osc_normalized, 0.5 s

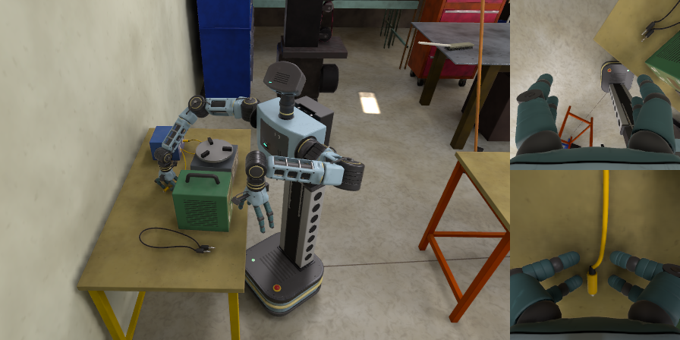R 482 -414 -4, 0 0 -100, -53 85 0, 34, tips 19 -25 109, 19 25 110, -19 25 109, -19 -25 110. L 437 312 383, 0 0 -100, 0 -100 0, 112, tips 19 66 131, 19 -66 131, -19 -66 131, -19 66 131. Base. Camera 935 998 1268, -45 -63 -63, -81 58 1

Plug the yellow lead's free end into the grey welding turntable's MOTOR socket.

[-0.004, -0.002, -0.025, 0.000, 0.000, 0.000, 0.71, 0.000, 0.047, 0.000, 0.000, -0.040, -0.001, 0.000, -0.045, -0.001, 0.000, 0.040, 0.000, 0.000, 0.000, 0.000, 0.000, 0.000, 0.000, -1.00, 0.000, 0.000, 0.000, 0.000, 0.000, 0.000, 0.000, 0.000, 0.000, 0.000, 0.000, 0.000, 0.000, 0.000, 0.000]
